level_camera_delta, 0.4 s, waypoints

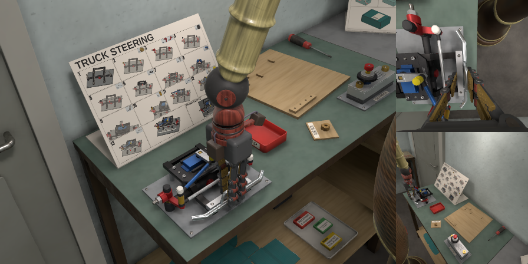R 25 687 665, 0 100 0, 63 0 -78, 25. Base. Camera 1621, -4 61 79, 100 7 0

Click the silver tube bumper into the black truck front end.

R501509500500500499475 B500500500
